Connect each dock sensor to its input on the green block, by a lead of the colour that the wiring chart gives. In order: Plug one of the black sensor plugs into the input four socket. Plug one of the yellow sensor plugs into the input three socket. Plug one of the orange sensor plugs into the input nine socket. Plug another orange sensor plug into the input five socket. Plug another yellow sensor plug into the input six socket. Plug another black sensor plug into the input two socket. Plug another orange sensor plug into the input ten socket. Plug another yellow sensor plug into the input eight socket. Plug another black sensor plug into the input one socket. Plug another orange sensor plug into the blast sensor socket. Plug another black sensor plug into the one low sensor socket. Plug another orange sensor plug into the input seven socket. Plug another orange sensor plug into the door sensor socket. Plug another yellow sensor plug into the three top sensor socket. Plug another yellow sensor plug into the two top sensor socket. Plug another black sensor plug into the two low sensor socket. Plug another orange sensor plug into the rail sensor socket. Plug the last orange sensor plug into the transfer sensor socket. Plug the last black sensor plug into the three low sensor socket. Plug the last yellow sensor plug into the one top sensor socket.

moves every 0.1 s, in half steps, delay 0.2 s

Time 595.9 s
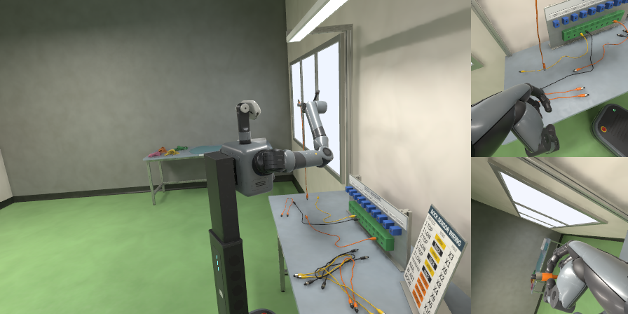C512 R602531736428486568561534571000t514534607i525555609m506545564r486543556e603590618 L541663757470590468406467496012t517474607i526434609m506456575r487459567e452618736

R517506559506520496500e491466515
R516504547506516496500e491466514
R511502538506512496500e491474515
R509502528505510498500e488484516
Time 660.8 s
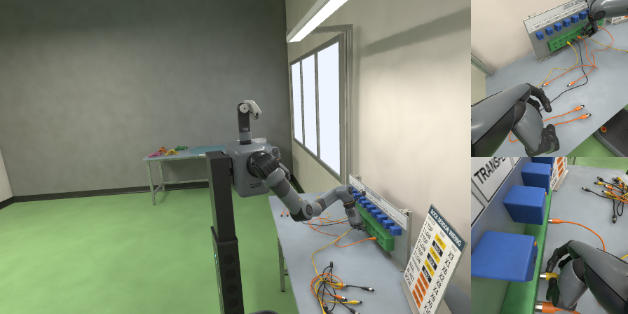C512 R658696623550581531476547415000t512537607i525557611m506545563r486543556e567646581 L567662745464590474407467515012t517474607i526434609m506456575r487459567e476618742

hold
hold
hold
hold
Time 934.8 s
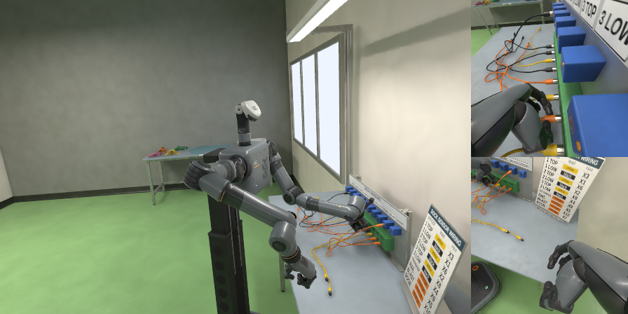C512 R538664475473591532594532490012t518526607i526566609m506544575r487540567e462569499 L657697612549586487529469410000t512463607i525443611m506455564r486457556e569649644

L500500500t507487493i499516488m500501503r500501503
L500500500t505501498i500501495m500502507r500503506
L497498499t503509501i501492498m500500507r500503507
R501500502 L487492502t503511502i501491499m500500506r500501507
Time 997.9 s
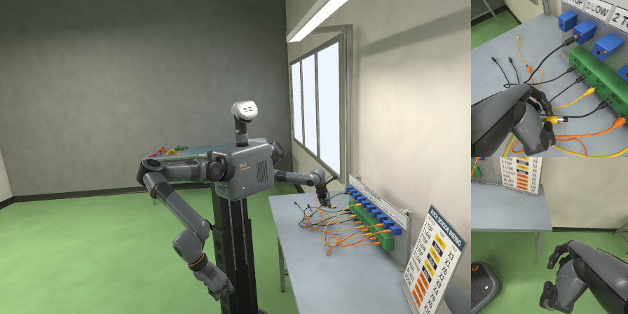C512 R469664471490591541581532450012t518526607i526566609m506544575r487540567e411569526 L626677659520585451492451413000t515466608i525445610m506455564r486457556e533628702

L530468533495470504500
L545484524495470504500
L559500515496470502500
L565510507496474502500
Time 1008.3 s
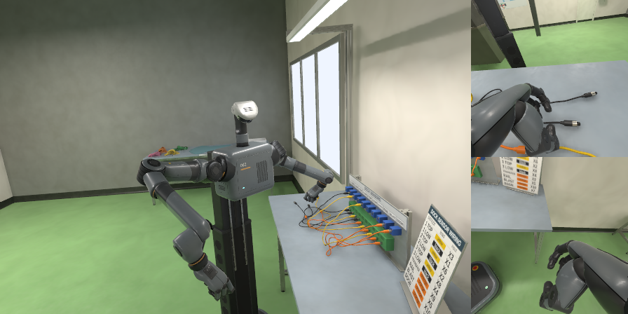C512 R469664471490591541581532450012t518526607i526566609m506544575r487540567e411569526 L616696736505589546593479530012t517473608i526434609m506456575r487460567e561611712

L500524500500516500500
hold
hold
hold
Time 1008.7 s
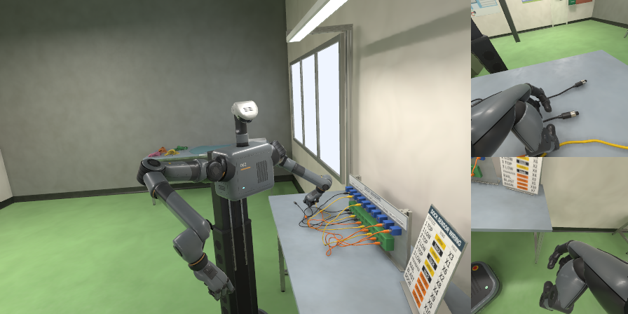C512 R470664471490591541581532450012t518526607i526566609m506544575r487540567e411569526 L616702736513589544597480511012t517473608i526434609m506456575r487460567e561611712

L495516524500504500500
L490532546500510500500
L491538546500510500500
L492538534500506500500
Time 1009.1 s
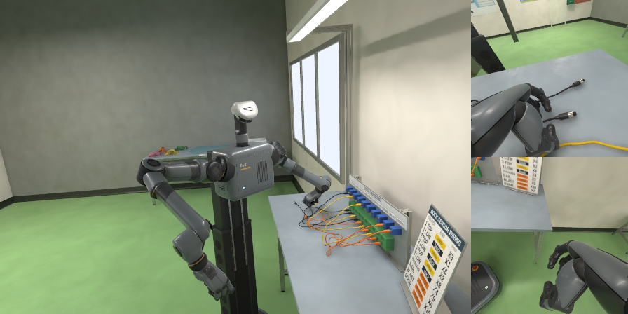C512 R469664471490591541581532450012t518526607i526566609m506544575r487540567e411569526 L616705739514589544598480509012t517473608i526434609m506456575r487460567e561611712

L497534518500504500500
L499526504
L500514500
hold
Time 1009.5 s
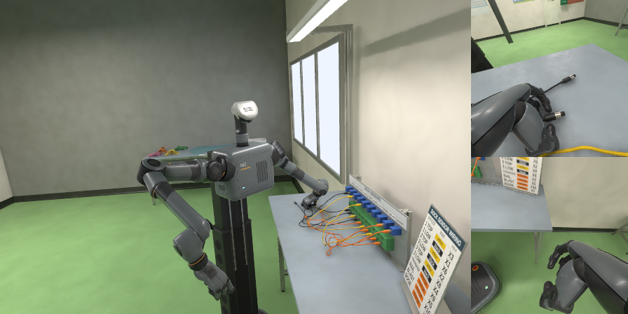C512 R469664471490591541581532450012t518526607i526566609m506544575r487540567e411569526 L614712746515589543598481505011t517473608i526435608m506456575r487460567e562615710

Li500498503
Li500497503r500499500
hold
Li500496504
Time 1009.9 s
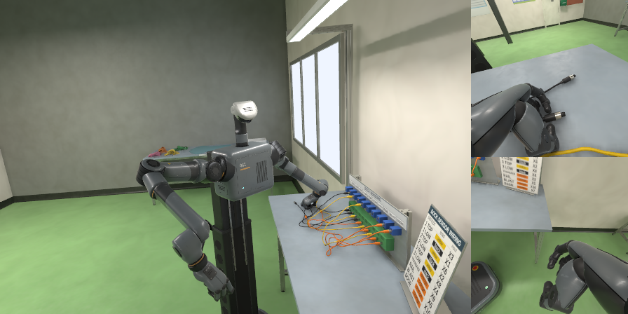C512 R469665471490591541581532450012t518526607i526566609m506544575r487540567e411569526 L614712746515589543598481505011t518473608i526436607m506456575r487460567e563615710

hold
L502510497t500497500i500499503
L501506498500504497500t500495500i500503502
L498502499500508497500i500504501
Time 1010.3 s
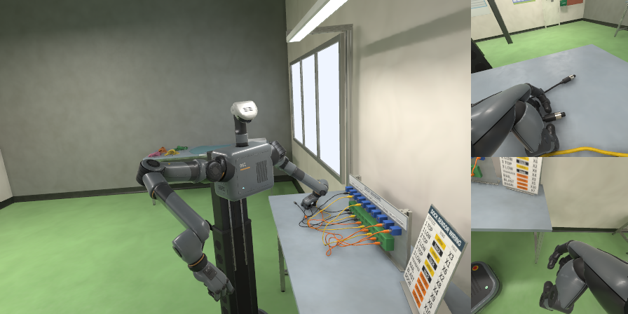C512 R469665471490591541581532450012t518526607i526566609m506544575r487540567e411569526 L614712746515589543598481505011t518473608i526436608m506456575r487459567e563615710

L500502500498506499500t500497500i500504501
L503504500i500505500
L503504500t500498500i500504501
Lt500502499i500499500
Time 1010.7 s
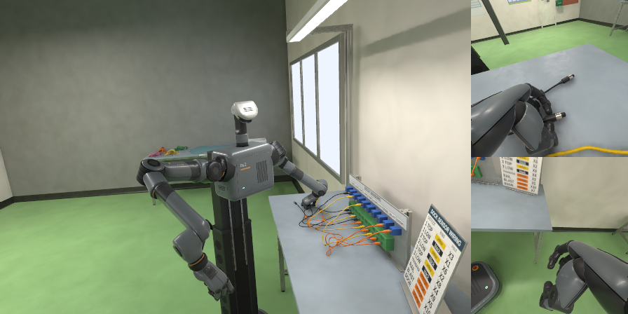C512 R469664471490591541581532450012t518526607i526566609m506544575r487540567e411569526 L614712746517589542598481501004t518468608i525441608m506456575r487459567e561614711

Lt501497497i500503498m500500499r500500499
Lt501492496i499507496m500500497r500500497
Lt501488495i499510495
L501498498t501488495i499510495m500500497r500500497
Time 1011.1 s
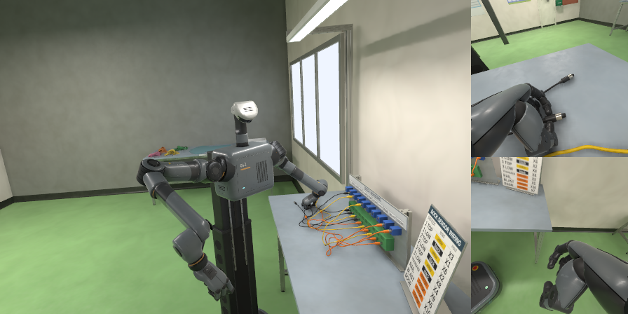C512 R469664471490591541581532450012t518526607i526566609m506544575r487540567e411569526 L614712745517589542598481501002t518468607i525443608m506456574r487459566e562614711

L502478494t502489496m500500497r500500497
L503456490501494498500t502491497i499509496m500500497r500500497
L504450488500480497500t502494498i499506497m500500497r500500497
L503454490498464496500t502493497i499507496m500500497r500500497
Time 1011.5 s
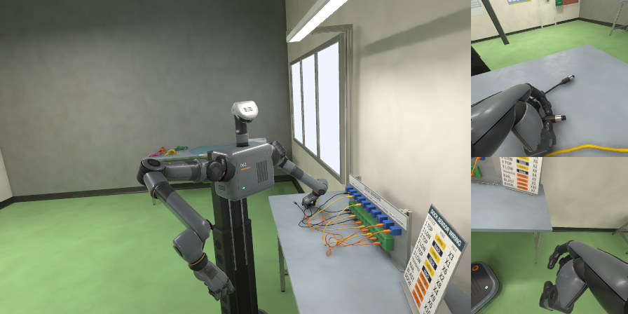C512 R470664471489591541581532450012t518526607i526566609m506544575r487540567e411569526 L614709745518589542598480501000t516466607i525444608m506456570r487459562e561613711

L503454490498450496500t503492497i500508496m500500497
L504450488498442496500t503491496i499509495m500500497r500499497
L508446486498436493500t503489495i499510494m500500497
L506444485500434493500i499511494m500499498
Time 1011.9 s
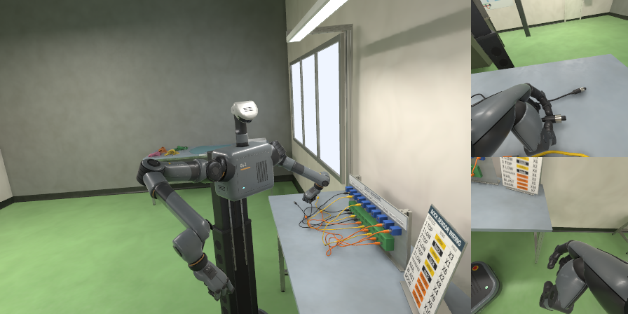C512 R469664471490591541581532450012t518526607i526566609m506544575r487540567e411569526 L614698742507589545592477530000t516466607i525444609m506456566r487459559e560610713

L506444482500434493500r500499499
L506446479499436494500
L507448478501436496500
L508450473504434495500
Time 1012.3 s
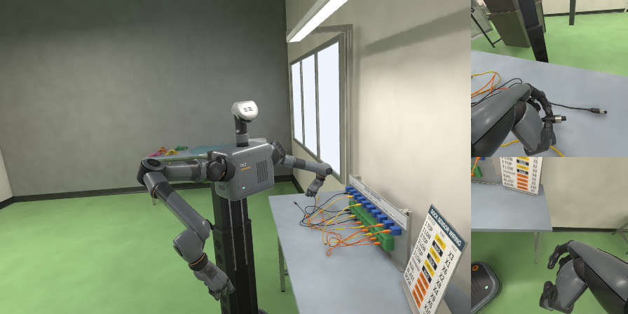C512 R469664471490591541581532450012t518526607i526566609m506544575r487540567e411569526 L616686738491589545566472570000t516466607i525444609m506455564r486458557e559610713

L510454467504434495500
L509460462504434495500
L510464457505436496500
L510468454507436498500
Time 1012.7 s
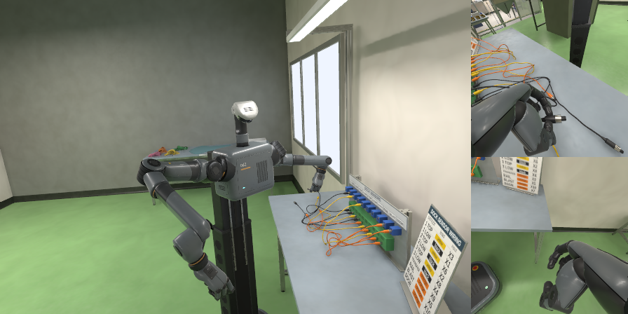C512 R470664471489591541581532450012t518526607i526566609m506544575r487540567e411569526 L617676731474589538524467592000t516466607i525444609m506455564r486457556e557611713

L511474453506434499500
L512478451506434499500
L512482448506434499500
L510484447506434499500
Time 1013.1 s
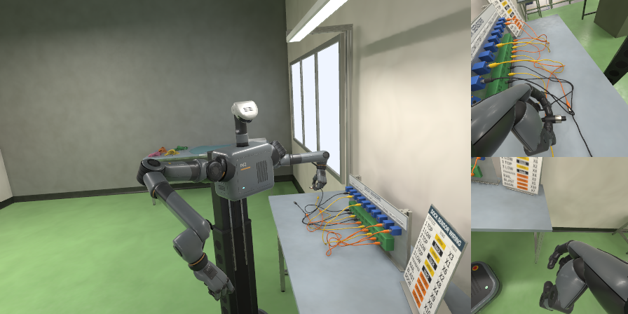C512 R469664471490591541581532450012t518526607i526566609m506544575r487540567e411569526 L619669721459588526477463590000t515466607i525444609m506455564r486457556e552614712

L510486447507434500500
L510488447506434502500
L510490447505436504500
L510492447505436504500e476526482
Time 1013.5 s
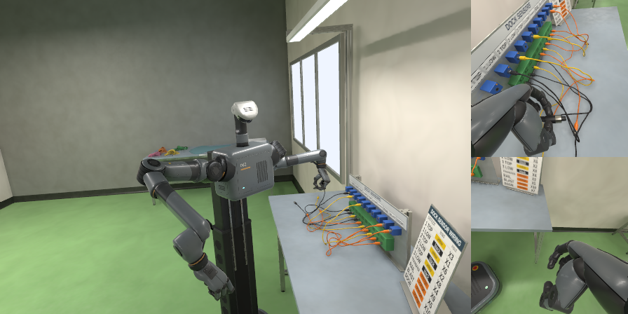C512 R469664471490591541581532450012t518526607i526566609m506544575r487540567e411569526 L621666709451587509438458566000t515466607i525444609m506455564r486457556e545618710

L510494447506434505500
L508494446505434506500
L507496445504436505500
L507498448504436505500
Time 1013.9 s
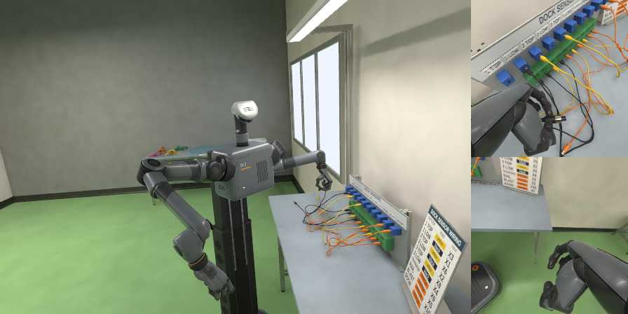C512 R470664471489591541581532450012t518526607i526566609m506544575r487540567e411569526 L623664696449585488416454527000t515466607i525444609m506455564r486457556e540623707

L507498448502434507500
L507500445501434508500
L507502445501436508500
L508502446500436507500
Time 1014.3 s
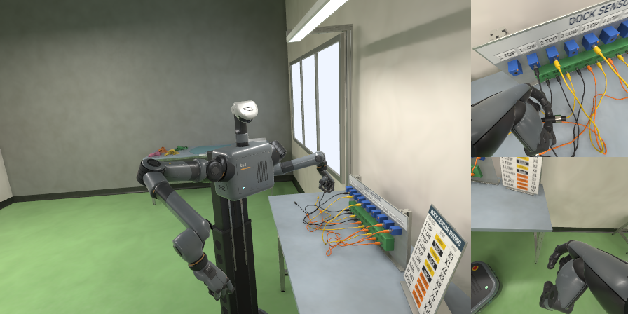C512 R469664471490591541581532450012t518526607i526566609m506544575r487540567e411569526 L625664684457584467415450483000t515466607i525444609m506455564r486457556e537628703

L507502445498434509500
L507504445498434509500
L508506446497436508500
L511506446497436508500
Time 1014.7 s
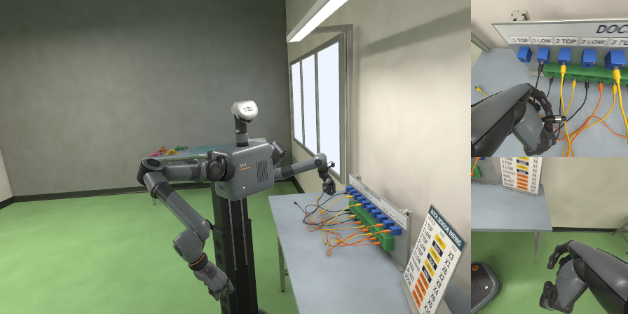C512 R469664471490591541581532450012t518526607i526566609m506544575r487540567e411569526 L627664671473582449436445446000t515466607i525444609m506455564r486457556e537634698

L516508447495434506500t503487495i499512493e525518484
L522508449495434506500e530504503
L529510459495436506500e538502503
L537514468494436505500e543502500
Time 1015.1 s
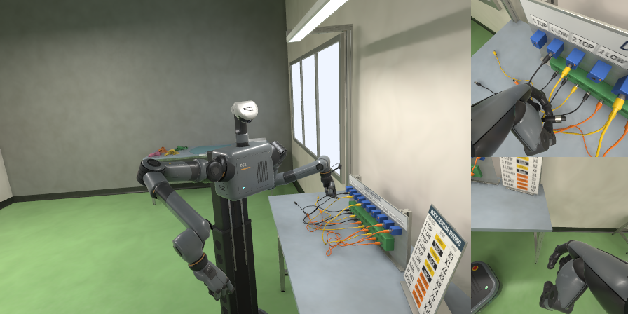C512 R469664471490591541581532450012t518526607i526566609m506544575r487540567e411569526 L631666659498580439472441424000t515466607i525444609m506455564r486457556e540641692

L543516480492438504500e542512487
L544514491492442504500e539524472
L542512497493450502500e535524467
L538508499497462500500
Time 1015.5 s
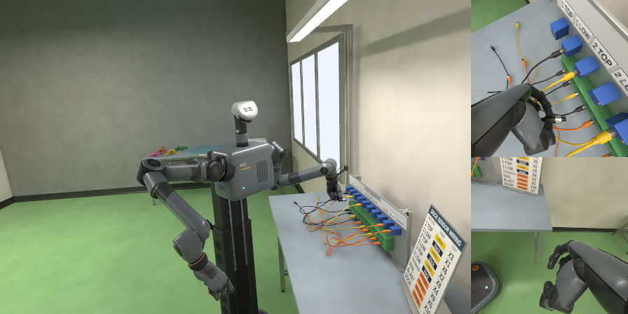C512 R469664471490591541581532450012t518526607i526566609m506544575r487540567e411569526 L640669653523577441511437423000t515466607i525444609m506455564r486457556e549642691

L537506498498478499500
L534502498t504489495i499511494
L522500501t503493497i499508496m500500499
Lt503494498i499507497
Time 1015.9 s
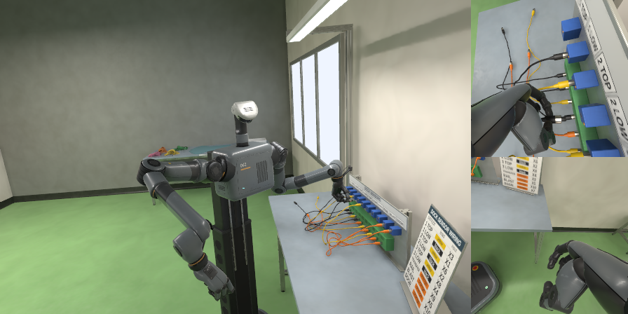C512 R469664471490591541581532450012t518526607i526566609m506544575r487540567e411569526 L649670653537576446529435429000t515466607i525444609m506455564r486457556e556646685

L500500500500500500500
hold
hold
hold
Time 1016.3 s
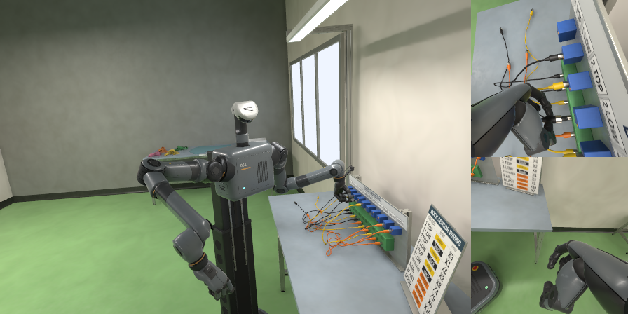C512 R469664471490591541581532450012t518526607i526566609m506544575r487540567e411569526 L651670653537576446529435429000t516466608i525444610m506455563r486457556e559646684

hold
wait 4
L510502500500494503500
L517502501501490506500
L520500500
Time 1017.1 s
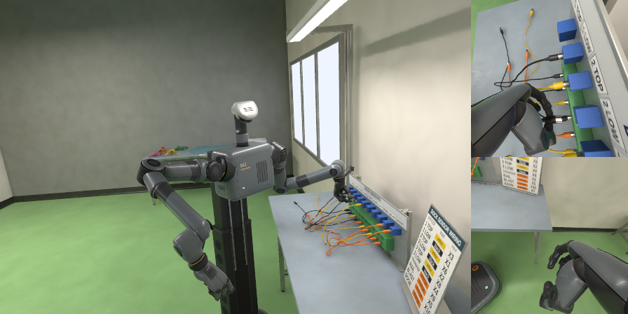C512 R469664471490591541581532450012t518526607i526566609m506544575r487540567e411569526 L651670653537576446529436429000t516466608i525444610m506455563r486457556e559646684

L517500501
L514500501500498500500
L513500500
L508498499500500500500
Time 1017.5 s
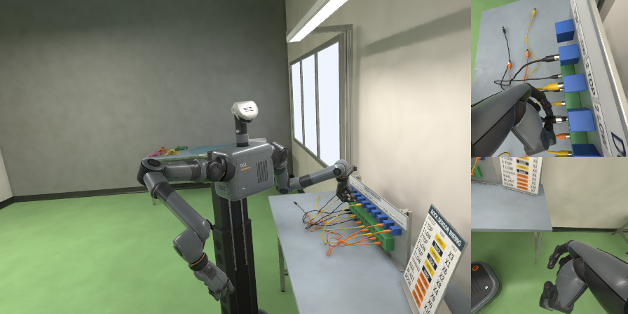C512 R470664471490591541581532450012t518526607i526566609m506544575r487540567e411569526 L655671653537577448533437430000t516466608i525444610m506455563r486457556e563646683

Lt503492496i499508495
Lt503490496i499509495
Lt503489495i499510494
Lt504486493i499513491m500500501
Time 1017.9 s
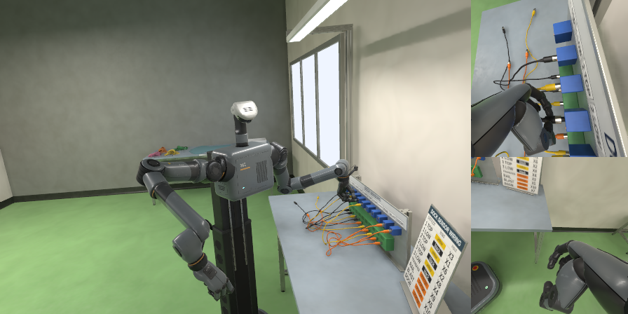C512 R469664471490591541581532450012t518526607i526566609m506544575r487540567e411569526 L656670653537577448534437431000t515466608i525444610m506455563r486457556e565646682

L504498498499500494500t506480489i499519486r500500501
L505496496498500489500t506477487i498521484
L508492496500500487500t507477487
L512490494501500486500r500500499
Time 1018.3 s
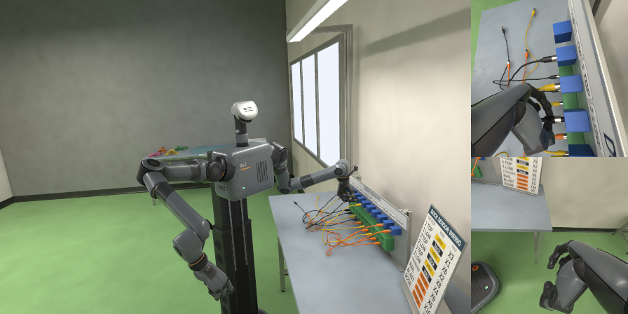C512 R469664471490591541581532450012t518526607i526566609m506544575r487540567e411569526 L656670653538576448533436431000t514466608i525444610m506455564r486457556e564646682

L516490492501500483500i498523483
L520490490499502482500
L519490492500502487500
L519490492
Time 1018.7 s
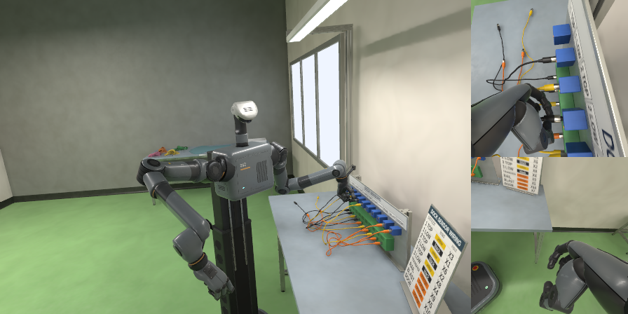C512 R469664472490591541581532450012t518526607i526566609m506544575r487540567e411569526 L657670653546573449528433431000t513463607i525443611m506455564r486457556e561647683

L520492490
hold
R501502498 L512490491499502494500
hold
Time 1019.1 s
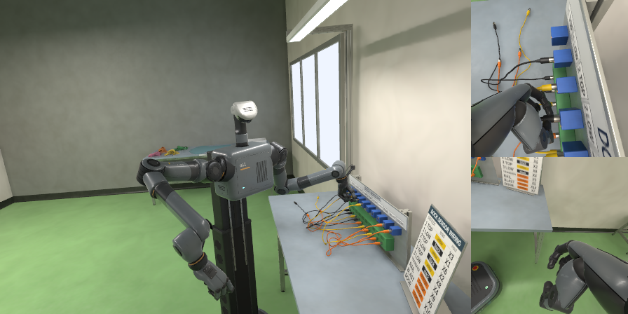C512 R469664472490591541581532450012t518526607i526566609m506544575r487540567e411569526 L659670653548571449525432431000t513463607i525442611m506455564r486457556e560647682

hold
R502500497 L510490493
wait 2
R489506527500494500500 L505496496t508479487
R478510559500486500500 L502500501t507486492i499518487m500501502r500501503
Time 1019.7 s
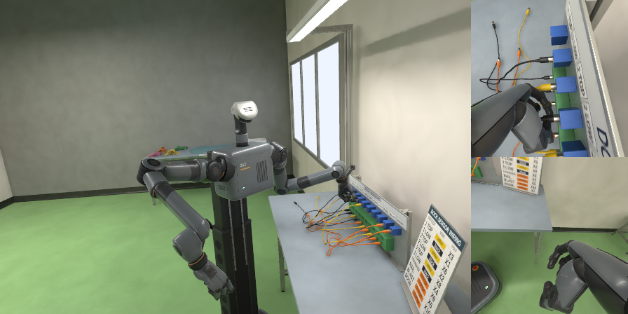C512 R469664472490591541581532450012t518526607i526566609m506544575r487540567e411569526 L659670652549570448525432431000t513463607i525442611m506455564r486457556e560647682

R467510583500482500500 L500500500t505499498i500504494m500500506r500501505
R463510595500480500500 L499498502t503509500i501493498m500501510r500503507
R459510600500478500500 L489492504t503511500i501491498m500501508r500502507e490494510
R460510600502476501500 L474486511t502511501i501491500m500500505r500500506e479494514
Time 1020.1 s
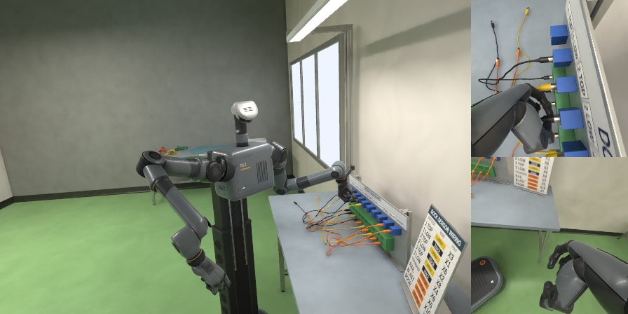C512 R465666483486591540585531457012t518526607i526566609m506544575r487540567e412560530 L658670652549570448524432431000t514464607i525442610m506456566r487458559e559647682

R461512598502476501500 L464474511500504500500t501504500i501494500e475494513
R459512597500478500500 L460464507502510501500
R462508587500482500500 L464470505503524502500t500499500
R470506570502488501500 L472484504504538501500i500501500
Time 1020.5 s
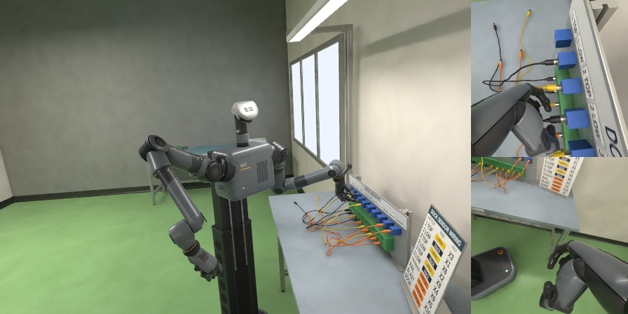C512 R456668504480591536591532472012t518526607i526566609m506544575r487540567e415547537 L654667654549570447522432431014t518475608i526433608m506456575r487460567e555646685

R484504541502494501500 L476492502507552500500i500502500
L474494501509560502500i500502500e484468541
R499500502 L472496497508564499500e484464541
R498500499 L469496494508564499500
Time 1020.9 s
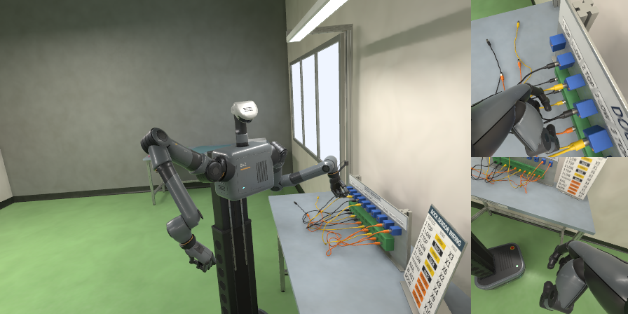C512 R450669519476591534593531481012t518526607i526566609m506544575r487540567e416542541 L646662655533572439503435424014t518474607i526432608m506456575r487459567e551643690

L471496488508564496500
L477496480508564496500
L482500471508564496500
L488500466506564495500
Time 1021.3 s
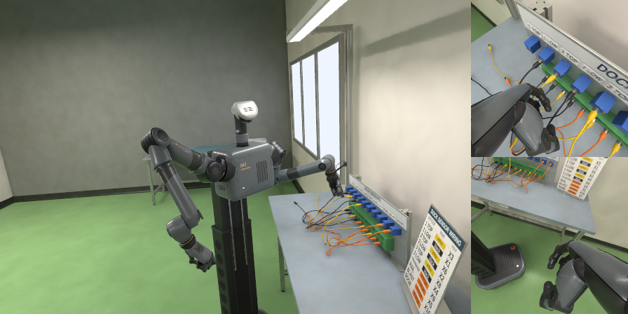C512 R449669519476591534593531481012t518526607i526566609m506544575r487540567e416542541 L639662653503576435466440428013t518474608i526433608m506456575r487459567e548636698

L493500462505564494500
L497500460506564492500e533478515
L499502459504564491500e538478513
L500502460503564492500
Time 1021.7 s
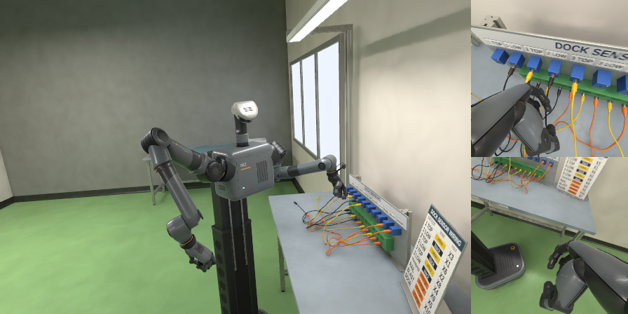C512 R450669519476591534593532481012t518526607i526566609m506544575r487540567e416542541 L635662646476580445434445450013t518474608i526433608m506456575r487459567e552631702

L501502458502564491500
L501500458500564490500
L501500458500564490500
L501502458499564492500
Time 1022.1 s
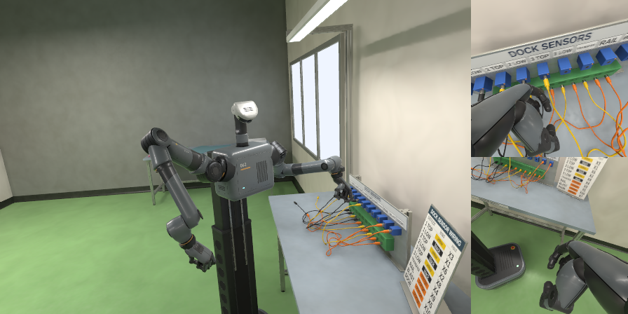C512 R449669519476591534593531481012t518526607i526566609m506544575r487540567e416542541 L635662638458583464414450486013t518474608i526433608m506456575r487459567e560627704

L500502457497564490500
L500502457497564490500
L501502458496562492500
L501500458495564494500
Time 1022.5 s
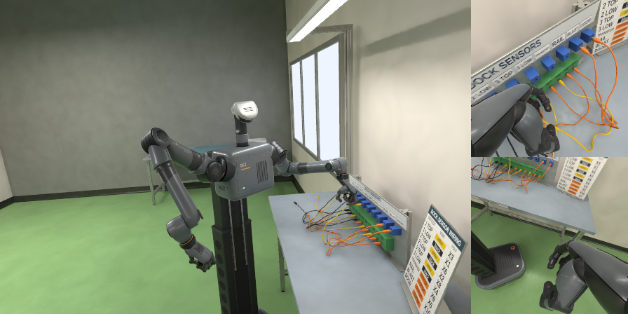C512 R449669519476591534593531481012t518526607i526566609m506544575r487540567e416542541 L634663629451586487415456530013t518474608i526433608m506456575r487459567e570625703

L500502460493564492500
L500502460492562494500
L499500462494558495500
L499500464494554495500
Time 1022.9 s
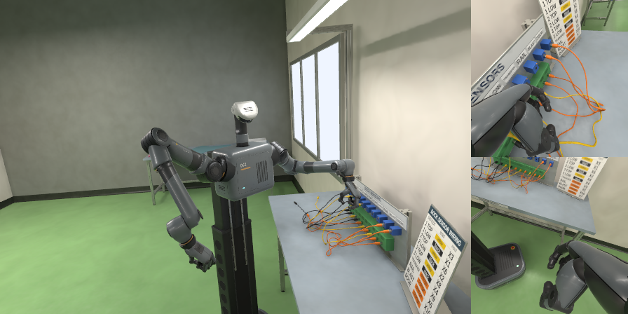C512 R449669519476591534593532481012t518526607i526566609m506544575r487540567e416542541 L635664621454589507437462568013t518474608i526433608m506456575r487459567e581623699

L499502464494542498500
L499502464496530499500
L500500477498516499500
hold
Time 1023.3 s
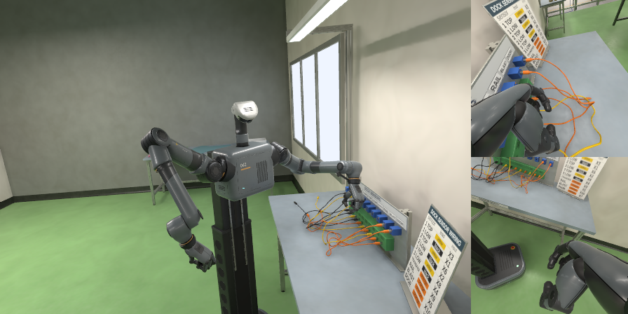C512 R449669519476591534593532481012t518526607i526566609m506544575r487540567e416542541 L635664613462590519468467589013t518474608i526433608m506456575r487459567e590621694

hold
hold
B497500498
B489500494
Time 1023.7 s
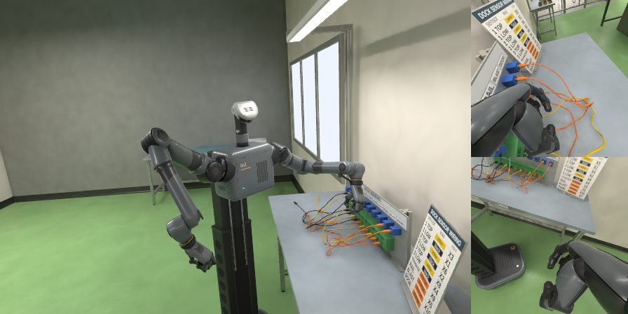C512 R449669519476591534593532481012t518526607i526566609m506544575r487540567e416542541 L635664610464591522474468591013t518474608i526433608m506456575r487459567e593621691

B477500486
B465501479
B455501472
L493496507 B447502468
